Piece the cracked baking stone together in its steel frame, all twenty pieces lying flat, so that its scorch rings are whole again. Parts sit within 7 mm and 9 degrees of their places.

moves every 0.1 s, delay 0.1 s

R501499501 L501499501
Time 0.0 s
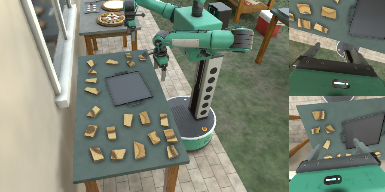C542 R482687618501600500529500404110e480646711 L524690510500600500472500596110e612621479

R501497501 L501497501
R501492501e500494500 L501492501e497493500
R501486501e499487500 L501486501e497485500
R501480502e499481500 L501480501e497479500
R501476502e500479499 L501475502e498477501
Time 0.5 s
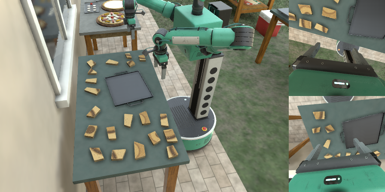C542 R482683618501600500529500404110e480643711 L524686510500600500472500596110e612618479

R501473501e500478499 L501472502e499477502
R501476501e500480499 L501476501e498478501
R501478501e500480499 L501478501e497478500
R501479501e499480499 L501479501e497478500
R501478501e499479499 L501478501e497478500
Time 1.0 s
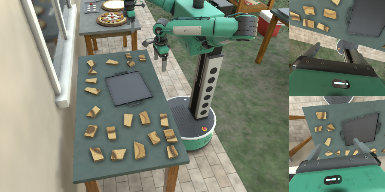C542 R482670618501600500529500404110e480631711 L524673510500600500472500596110e612606480

R501479501e499480499 L501478501e497478500
R501478501e500480499 L501477501e498478501
R501480501e500481500 L501480501e497479501
R501480502e500481500 L501480501e497480500
R501480502e499481500 L501479501e497479500
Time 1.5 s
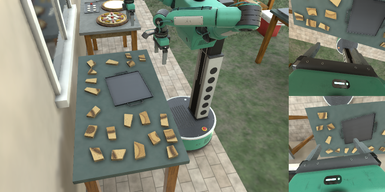C542 R482659618501600500529500404110e480619711 L524662510500600500472500596110e612595480

R501479501e499480499 L501478501e497478500
R501481501e499481499 L501481502e497478500
R501486501e499484500 L501486502e496481499
R501492501 L501492501e497489499
hold
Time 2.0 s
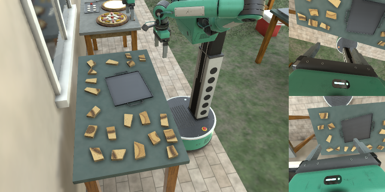C542 R482650618501600500529500404110e480609711 L524653510500600500472500596110e612584479

L501499501
hold
hold
hold
R501499502 B502504499
B508514495
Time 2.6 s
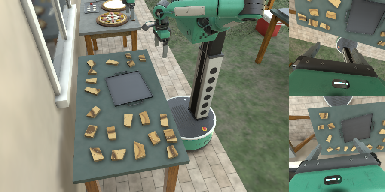C542 R482650618501600500529500404110e480608711 L524653510500600500472500596110e612583479

B516526490
B523537487
B528545485
B531551482
B531552481
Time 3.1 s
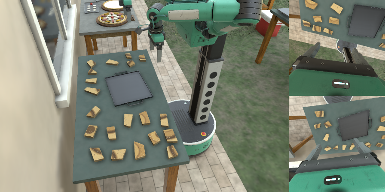C542 R476650606501600500526500403110e478608698 L515653496500600500475501597110e601583462

B530550482
B528545484
B523537487
B517528490
B510516494
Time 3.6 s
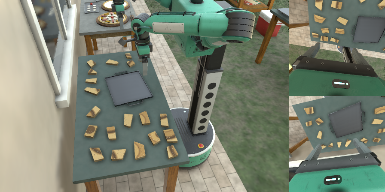C542 R467650585501600501519500402110e476608678 L499653472500600500481500598110e583583434

hold
hold
hold
hold
hold
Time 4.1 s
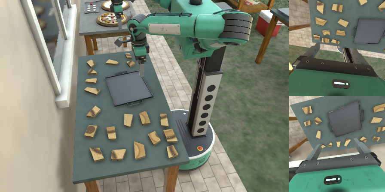C542 R466649583500600500518500402110e475608675 L497652471500600499483501598110e580583430

hold
hold
hold
hold
hold
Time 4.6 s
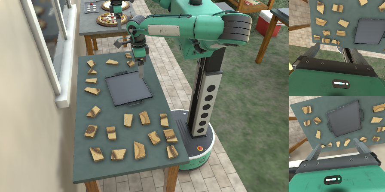C542 R466650582501600500518500402110e475608675 L496653469500600500482500598110e580583430

hold
L501500498
L503501495
L505503492499501500500e504501499
L507505489498501501500e506500500
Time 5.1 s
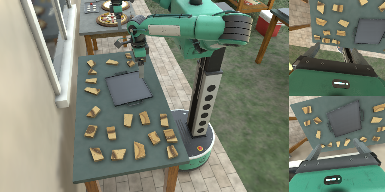C542 R466650582501600500518500402110e475608675 L497653469500600500482500598110e580584429

L509506486498501501500e509502499
L511508483498501500500e511504497
L512510480498502500500e513506497
L514513478498503500500e515508496
L516516476498503500500e517510495
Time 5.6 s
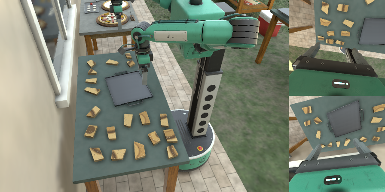C542 R466650582501600500518500402110e475608675 L501658460500600497485503599110e587586428

L518518477498504500500e518511495
L520521478498505500500e518513495
L521523480499506499500e518516494
L521526482500507499500e517518494
L521529485500508499500e516521494
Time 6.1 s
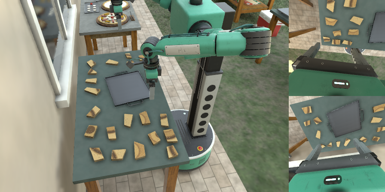C542 R466650582501600500518500402110e475608675 L510669447499600495493505600110e599594424

L521532488500509498500e515525492
L521534493500511498500e513526492
L520536498501513498500e511528492
L518536503501514499500e510532492
L515536507501515499500e506533492
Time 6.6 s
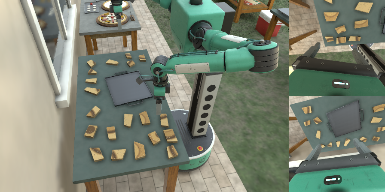C542 R466650582501600500518500402110e475608675 L521687441501600496513503599110e608607421

L513537512502517499500e503534492
L511536516502519499500e498533493
L509534520502520499500e495532493
L507533522502520499500e492532493
L505530524502521500500e490529494
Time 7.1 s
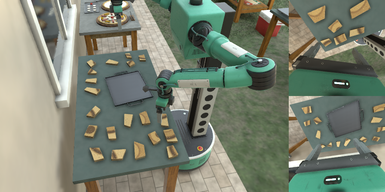C542 R466650582501600500518500402110e475608675 L527707447503600500544499590110e609623418

L504527526502522501500e488526495
L504524527502522501500e487523495
L503522527501522501500e484520495
L503519526501521501500e482517496
L503516524501521501500e482514497
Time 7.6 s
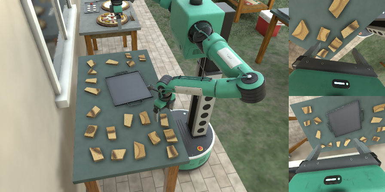C542 R466650582501600500518500402110e475608675 L529722460502600502576497564110e603636415

L503514522500520501500
L504512521500519501500
L504510519500518501500e485512498
L503508517500516501500e484509498
Re500500499 L503506515499515501500e483503498
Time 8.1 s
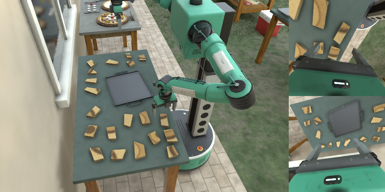C542 R466650582501600500518500402110e475608675 L531731472502600502595498532110e596643414

L503505512499513501500e485501498
L503504511499513501500e486500498
L503503509499511501500e488500499
L503502506499508500500
L503501505500506500500
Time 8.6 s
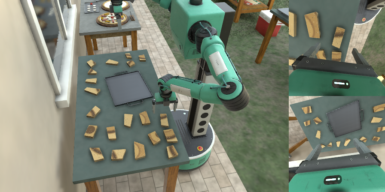C542 R466650582501600500518500402110e475608675 L531734477500600500600500509110e589643413

L503501504500504500500
hold
hold
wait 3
L501498501
hold
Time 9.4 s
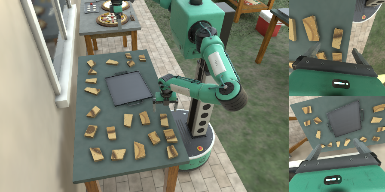C542 R466650582501600500518500402110e475608675 L532734479500600500600500502110e588644413

hold
hold
R499503500500504500460 L501499501500500500460
R496508498500510500460 L501500501500500500460
R490519495500522500460 L501502501500500500460
R484530491500534500474 L501504502500500500473
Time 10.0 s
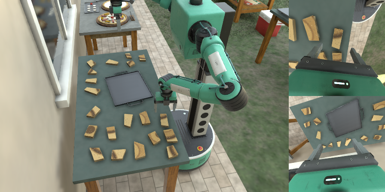C542 R465651581501600500512500401089e474608674 L532734479500600500600500502085e588644413

R479537488499542500500 L501505502
R477540487499547500500e492510487 L500505501
R476542487500549500500 L501505501
R477541487500548500500 L502505502
R477542487499549501500 L501505502
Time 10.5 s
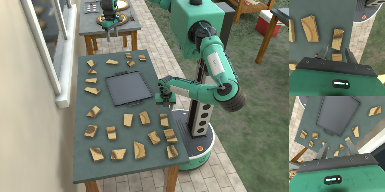C542 R453671575502600500438501421063e470614667 L532737479500600500600500502058e586645413

R476542487499550501500e491516480 L500505501
R476542487500549500500e491516477 L501505501
R476542487500549500500e492517478 L501506501
R477542487500549501500 L501506502
R476542487500549501500 L501505502
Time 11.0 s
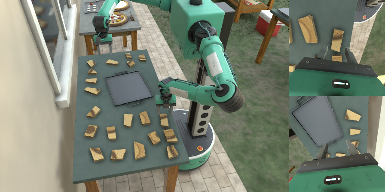C542 R440694567502600499400502501063e465623656 L532741479500600500600500502058e585646413

R476541487499549501500 L501505501
R476542487499549501500 L501505501
R476542487500549500500 L501505502
R476542487500549500500e497524467 L501505502
R477542487500548501500e500525467 L501505501
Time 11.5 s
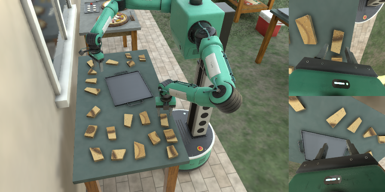C542 R427718559501600499440501580063e462636643 L532744479500600500600500502058e583647413

R478541487500546501500 L501505501499500500500
R480540489500541501500 L501504501
R483537491500535501500 L501503502
R488530494500527501500 L501502502
R492521496500518500500 L501501501
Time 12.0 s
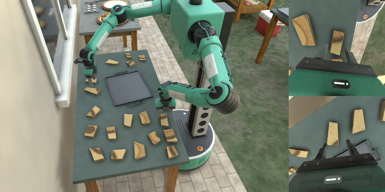C542 R415740552501600500516500599063e463650626 L532747479500600500600500502058e580648414

R495513498499510500500 L501500501
R498507499499505501500 L501500501
hold
hold
hold
